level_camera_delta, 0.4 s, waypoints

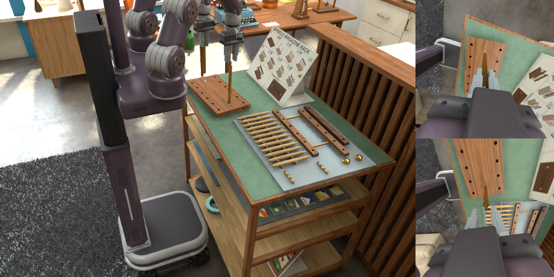R 99 633 1383, -1 100 -1, 89 1 45, 30. L -22 661 1620, 0 100 0, 89 0 45, 14. Base. Camera 908, 0 62 79, 100 1 0

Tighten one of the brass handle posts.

R502559504500499499500 L505533499500500500486 B500500500
